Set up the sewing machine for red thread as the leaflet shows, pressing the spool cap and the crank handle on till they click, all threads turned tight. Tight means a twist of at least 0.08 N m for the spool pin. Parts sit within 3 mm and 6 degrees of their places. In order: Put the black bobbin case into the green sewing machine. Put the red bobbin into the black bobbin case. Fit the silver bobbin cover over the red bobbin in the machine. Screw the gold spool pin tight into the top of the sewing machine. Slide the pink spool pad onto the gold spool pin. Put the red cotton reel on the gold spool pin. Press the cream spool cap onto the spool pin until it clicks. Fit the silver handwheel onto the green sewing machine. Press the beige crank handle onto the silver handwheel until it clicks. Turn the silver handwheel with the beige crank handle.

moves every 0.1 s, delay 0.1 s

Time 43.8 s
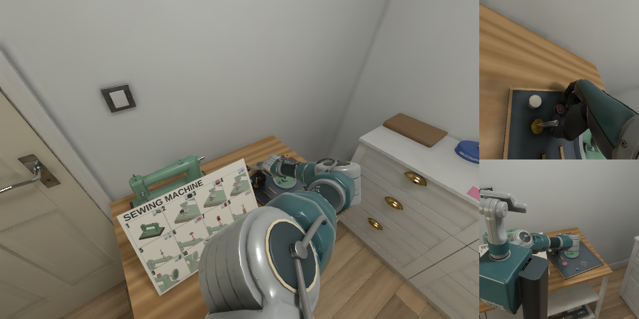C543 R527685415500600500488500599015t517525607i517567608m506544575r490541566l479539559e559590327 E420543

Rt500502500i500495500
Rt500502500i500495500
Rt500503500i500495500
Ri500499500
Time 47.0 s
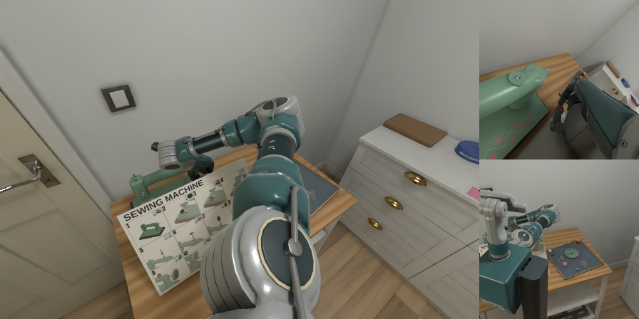C543 R462644381501600501558498582008t518531607i518561608m506545563r490543556l478542551e526563352 E420543

R455511467500512500500
R456511467499513500500
R455511469499513501500
R454510471499514501500
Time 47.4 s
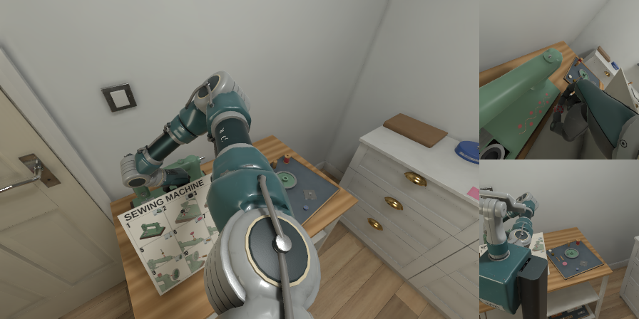C543 R443649367501600501572498570008t518531607i518561608m506545563r490543556l478542551e493551353 E420543

R453509474499515500500
R453511477500515500500
R461523485500512500500
R472535494500508501500e480553485
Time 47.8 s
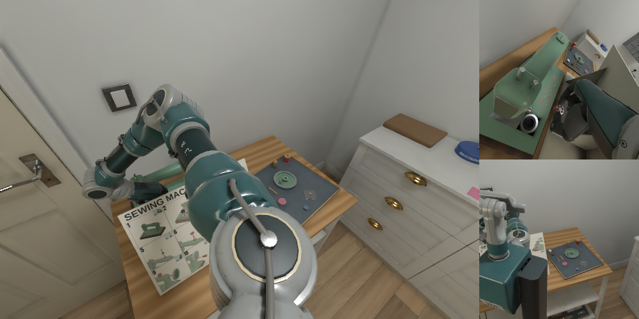C543 R423654357502600501585498553008t518531607i518561608m506545563r490543556l478542551e468554345 E420543

R485538502500504501500e492552489
R497535507e491536488
R498523504
R499512501
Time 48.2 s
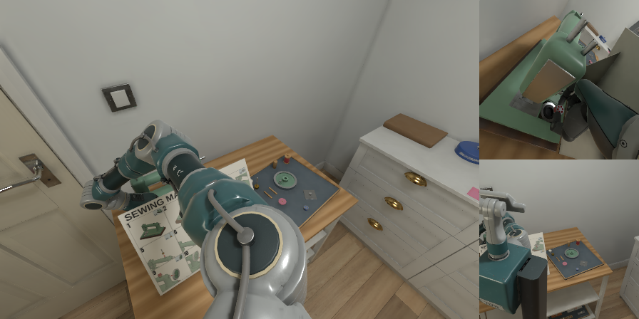C543 R417670357502600500588499547008t518531607i518561608m506545563r490543556l478542551e460572338 E420543

Rt499504498i501493497
R502500500t499502498i501495497
R502499499t499501499m500500502r500500501l501500501
Rm500499503r500499502l501499502
